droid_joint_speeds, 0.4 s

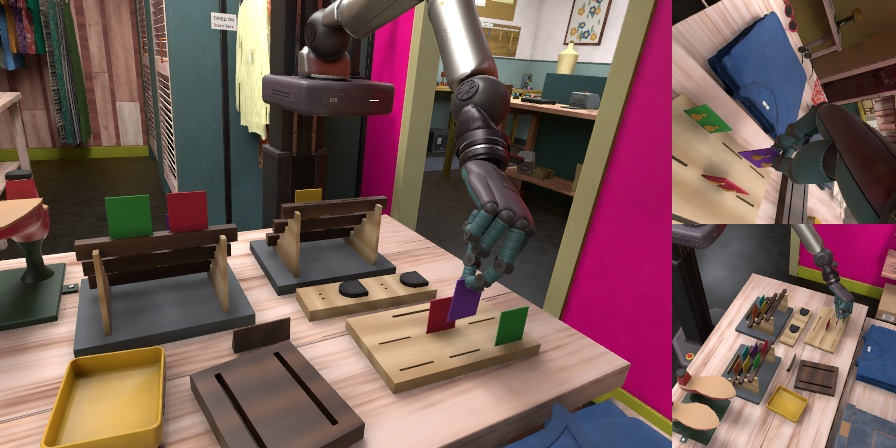R joints -5 71 -28 62 -7 10 11, 757 -187 119, -1 -42 -91, 99 -14 5, 0, tips 15 41 125, 24 53 126, 7 55 125, -10 42 56, -22 41 51. Torso joints 811. Base. Camera 1051 -581 355, -78 51 -36, 52 85 6

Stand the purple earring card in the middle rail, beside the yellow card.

[-0.29, -0.51, -0.22, 0.94, -0.02, -0.39, 0.00, 1.00, 0.000, 0.000, 0.000, 0.000, 0.000, 0.000, 0.000, 0.000, 0.000, 0.000, 0.000, 0.000, 0.000, 0.000, 0.000, 0.000, 0.000, 0.000, 0.000]
